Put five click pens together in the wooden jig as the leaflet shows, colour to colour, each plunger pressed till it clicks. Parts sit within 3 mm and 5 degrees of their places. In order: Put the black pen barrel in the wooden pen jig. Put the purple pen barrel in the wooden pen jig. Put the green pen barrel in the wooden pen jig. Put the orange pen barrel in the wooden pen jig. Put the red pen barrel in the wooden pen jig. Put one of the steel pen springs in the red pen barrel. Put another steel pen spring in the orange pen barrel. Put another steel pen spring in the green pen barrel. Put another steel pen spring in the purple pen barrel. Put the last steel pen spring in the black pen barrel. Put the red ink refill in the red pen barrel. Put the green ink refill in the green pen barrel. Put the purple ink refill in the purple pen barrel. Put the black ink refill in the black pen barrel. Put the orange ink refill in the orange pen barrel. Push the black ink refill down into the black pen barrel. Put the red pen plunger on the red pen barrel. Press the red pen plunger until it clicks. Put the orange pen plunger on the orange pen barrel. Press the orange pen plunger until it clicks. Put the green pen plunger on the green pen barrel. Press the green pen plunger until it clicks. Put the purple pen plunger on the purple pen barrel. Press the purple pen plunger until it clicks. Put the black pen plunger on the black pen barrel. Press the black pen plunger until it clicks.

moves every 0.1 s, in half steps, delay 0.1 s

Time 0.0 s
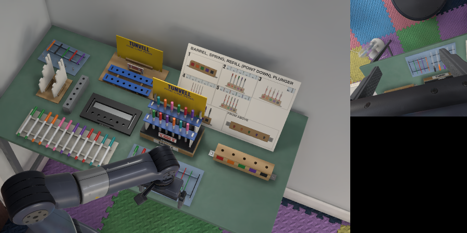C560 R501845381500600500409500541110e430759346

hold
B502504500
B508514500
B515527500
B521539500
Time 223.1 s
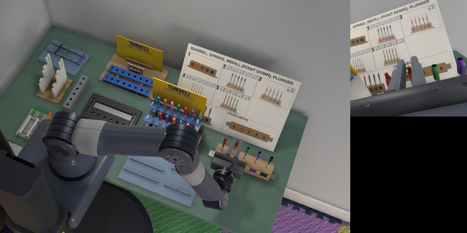C560 R568884451538500593593500462012e513807405

R498480501
hold
hold
R497498499500500500487
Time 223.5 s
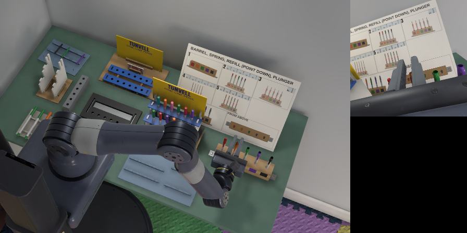C560 R568881451538500592592500462012e512805405

hold
R498500501
hold
hold
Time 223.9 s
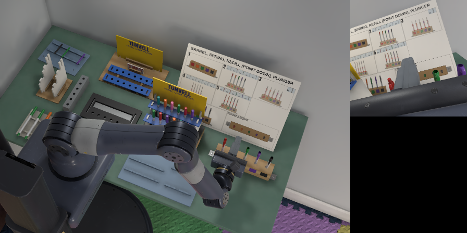C560 R568881451538500592592500462000e512805405

R500504500
R500510500
R498512501
R497510499
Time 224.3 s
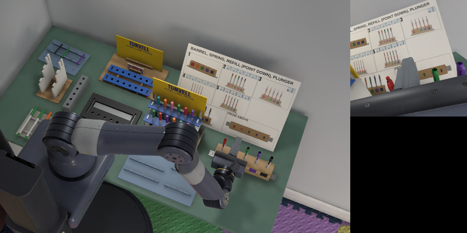C560 R568883451538499593593500462000e513806405

hold
R498510501
hold
hold
R497500502
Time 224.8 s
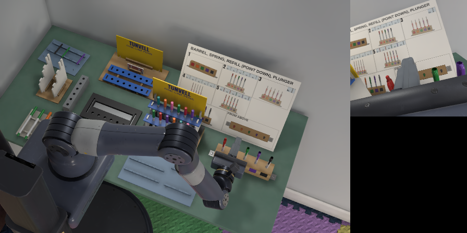C560 R568883451538499593593500462000e513807405

R496492498
R491488482
R480486463496498500524
R461486460486486504500
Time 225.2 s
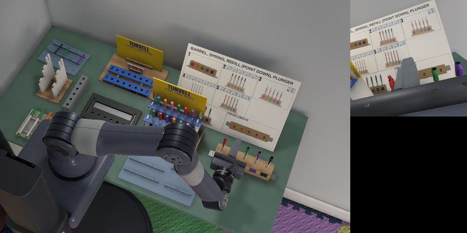C560 R566881447538501593593500462000e511804402

R447482467475472509500
R438482475464464510500
R435482482456458508500
R434482484454456505500
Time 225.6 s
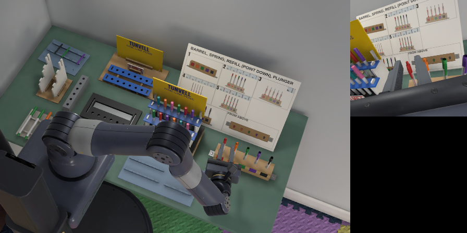C560 R554877441513526596599499486024e504791400

R436482483454456502500
R432482485454454498500
R431482486455450495500
R429484495459446490500
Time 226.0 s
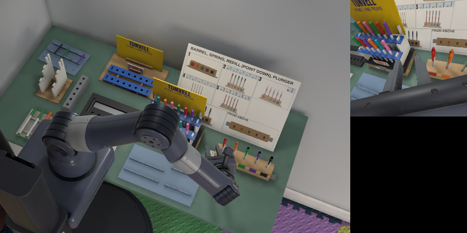C560 R539874437484556581598499520024e496778406

R428486505462440488500
R422488515464436484500
R422488522470432481500
R422488529476428480500
